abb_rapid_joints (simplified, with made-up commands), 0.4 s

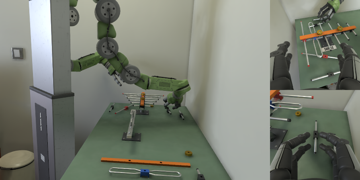R joints 31 1 30 53 80 -97 28, 558 -261 65, 47 61 -64, 79 -61 0, 23, tips 18 -19 147, 18 19 147, -18 19 147, -18 -19 147. L joints 7 -38 51 92 78 -100 54, 445 56 191, 37 -69 -62, -89 -46 -3, 126, tips 18 74 147, 18 -74 147, -18 -74 147, -18 74 147. Torso joints 805. Base. Camera -579 -1067 444, 69 69 -20, 71 -70 4
T_ROB_R: MoveAbsJ [31.0,0.7,29.8,53.0,80.0,-96.7,28.4], v10, fine, tool0;
T_ROB_R: g_MoveTo 22.6;
T_ROB_R: Set_thumb [18.4,-19.4,147.0];
T_ROB_R: Set_index [18.4,19.2,146.8];
T_ROB_R: Set_middle [-18.4,19.1,147.1];
T_ROB_R: Set_ring [-18.4,-19.4,146.8];
T_ROB_L: MoveAbsJ [6.6,-38.5,51.2,92.4,77.7,-100.0,54.5], v10, fine, tool0;
T_ROB_L: g_MoveTo 126.1;
T_ROB_L: Set_thumb [18.5,74.0,146.6];
T_ROB_L: Set_index [18.4,-74.1,146.5];
T_ROB_L: Set_middle [-18.4,-74.1,146.5];
T_ROB_L: Set_ring [-18.4,74.1,146.5];
Set_torso [805.4];
Set_base [0.0,0.0,0.0];

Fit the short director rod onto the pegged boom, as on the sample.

T_ROB_R: MoveAbsJ [27.3,-1.2,31.8,55.6,77.8,-92.8,32.8], v80, fine, tool0;
T_ROB_R: g_MoveTo 28.7;
T_ROB_R: Set_thumb [18.4,-22.4,147.0];
T_ROB_R: Set_index [18.4,22.5,146.8];
T_ROB_R: Set_middle [-18.4,22.3,147.0];
T_ROB_R: Set_ring [-18.4,-22.6,146.8];
Set_base [-0.2,-0.1,0.0];
